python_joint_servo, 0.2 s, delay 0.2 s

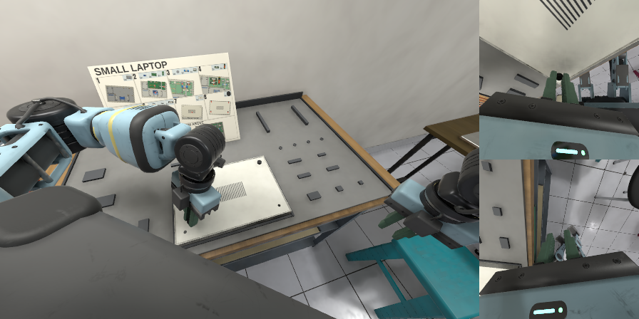R joints 116 57 -89 122 -93 89 -85, 435 -249 86, 0 0 -100, -51 -86 0, 20. L joints 107 46 -87 132 99 -101 65, 298 195 67, -34 14 -93, -39 -92 0, 12. Torso joints 378. Base. Head 21 50. Camera 197 28 476, 60 23 -77, 36 -93 0
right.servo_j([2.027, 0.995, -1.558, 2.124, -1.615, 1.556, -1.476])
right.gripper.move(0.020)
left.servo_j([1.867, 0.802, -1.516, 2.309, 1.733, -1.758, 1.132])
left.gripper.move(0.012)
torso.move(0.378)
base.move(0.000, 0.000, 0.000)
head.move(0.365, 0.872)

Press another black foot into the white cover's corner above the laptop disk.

left.servo_j([1.863, 0.802, -1.518, 2.307, 1.728, -1.754, 1.130])
left.gripper.move(0.000)
